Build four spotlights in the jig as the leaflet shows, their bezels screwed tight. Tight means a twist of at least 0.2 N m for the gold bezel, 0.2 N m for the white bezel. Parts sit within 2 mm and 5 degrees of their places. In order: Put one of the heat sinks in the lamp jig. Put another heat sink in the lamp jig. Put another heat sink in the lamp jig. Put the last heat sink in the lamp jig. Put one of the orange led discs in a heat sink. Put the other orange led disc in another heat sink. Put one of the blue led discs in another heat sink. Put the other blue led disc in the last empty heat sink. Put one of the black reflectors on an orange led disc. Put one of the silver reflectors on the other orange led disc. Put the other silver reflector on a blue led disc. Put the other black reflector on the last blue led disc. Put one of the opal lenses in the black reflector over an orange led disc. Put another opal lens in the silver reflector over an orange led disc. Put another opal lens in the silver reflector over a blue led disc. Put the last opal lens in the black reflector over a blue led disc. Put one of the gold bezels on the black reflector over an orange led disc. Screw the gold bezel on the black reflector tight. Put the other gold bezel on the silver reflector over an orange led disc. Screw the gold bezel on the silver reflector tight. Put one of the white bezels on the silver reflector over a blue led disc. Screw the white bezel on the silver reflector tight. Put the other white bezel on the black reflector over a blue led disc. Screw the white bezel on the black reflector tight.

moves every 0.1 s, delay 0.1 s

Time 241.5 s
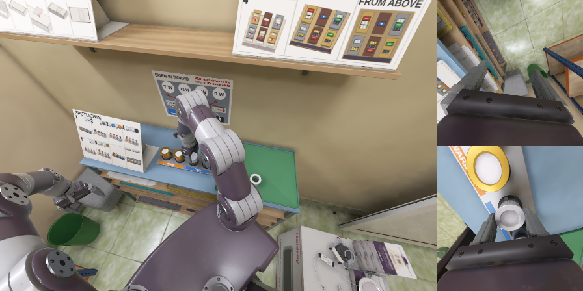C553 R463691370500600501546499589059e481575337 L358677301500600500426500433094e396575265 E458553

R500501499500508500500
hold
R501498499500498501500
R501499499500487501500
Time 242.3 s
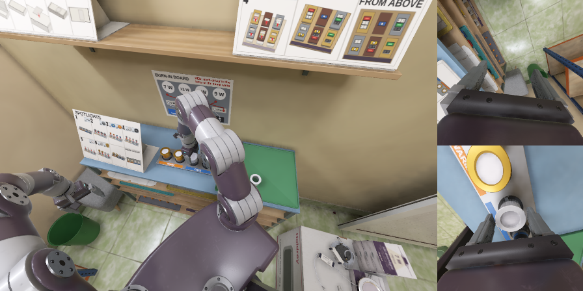C553 R462692370500600500529500596069e481576337 L358677300500600500426500433094e396574264 E458553

R501499499500441500500
R501499499500441500500
R500499499500441500500
R500499499499441500500
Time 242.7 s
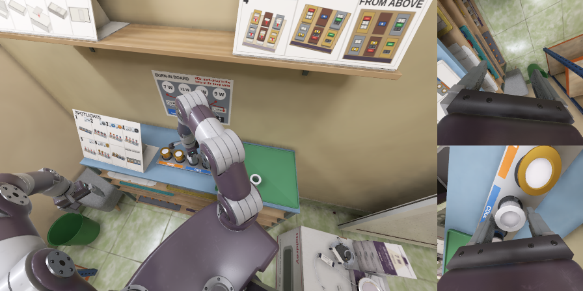C553 R463692370500600501438500579069e481576337 L358677300500600500426500433094e396574264 E458553

R501499499499441500500
R501499500500441501500
R501499499500441501500
R500499499500441500500
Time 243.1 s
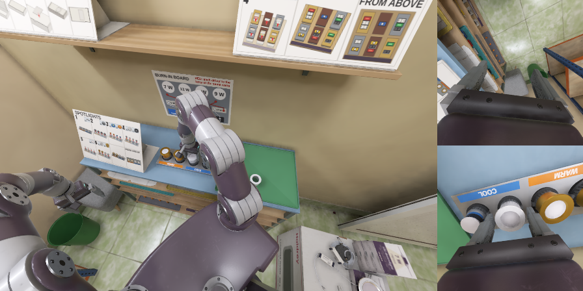C553 R463692370500600501400500505069e482576337 L358677300500600500426500433094e396574264 E458553

R500499499500441500500
R500499499500441500500
R501499499500441500500
R501500499500441500500
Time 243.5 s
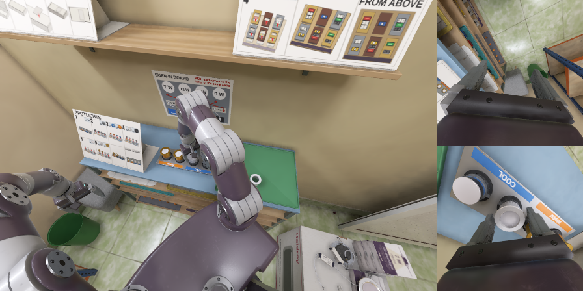C553 R462692370500600500424500435069e482576337 L358677300500600500426500433094e396574264 E458553

R501500500500441500500
R501499500500441500500
R500499499500443500500
R500499499500452500500
